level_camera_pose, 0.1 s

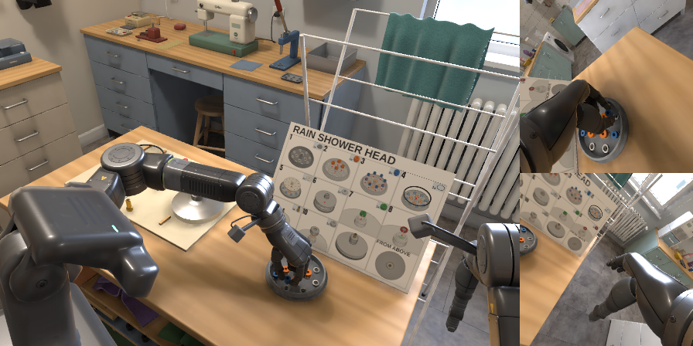R 331 494 373, 0 100 0, 55 0 84, 96, tips 15 -12 123, 21 106 124, 4 106 125, -13 107 122, -28 104 102. L 88 701 566, -1 100 1, -86 -1 51, 4, tips 15 -32 124, 16 -59 125, 7 -44 69, -10 -41 61, -21 -40 56. Base. Camera 748, 2 58 81, 100 -3 0
R583624343500600500555500584096t500500500i500500500m500500500r500500500l500500500 L522675391499600501414499551004t500500500i500500500m500500500r500500500l500500500 B500500500

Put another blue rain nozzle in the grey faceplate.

R583623343500600500555500584096 L522676392499600500415499552000t500497499i501503499
